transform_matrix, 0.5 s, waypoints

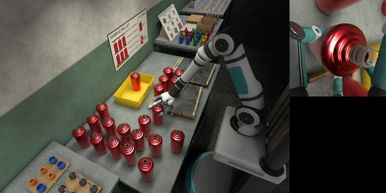R 571 -31 129, 47 40 -79, 64 -76 -1, 75, tips 0 -49 146, 106 -34 135, 26 38 146, -24 34 147, -104 -34 137. Base. Camera 208 711 1040, 39 -62 -69, -88 -47 -8
matrix: 0.604 0.644 0.469 0.571 0.505 -0.765 0.401 -0.031 0.617 -0.005 -0.787 0.129; gripper: 0.075; thumb: 0.000 -0.049 0.146; index: 0.106 -0.034 0.135; middle: 0.026 0.038 0.146; ring: -0.024 0.034 0.147; little: -0.104 -0.034 0.137
base: 0.000 0.000 0.000

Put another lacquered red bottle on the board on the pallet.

matrix: 0.671 0.528 0.521 0.518 0.414 -0.849 0.327 -0.069 0.615 -0.003 -0.789 0.205; gripper: 0.061; thumb: 0.000 -0.014 0.133; index: 0.093 -0.031 0.143; middle: 0.008 0.013 0.136; ring: -0.005 0.005 0.132; little: -0.091 -0.030 0.144
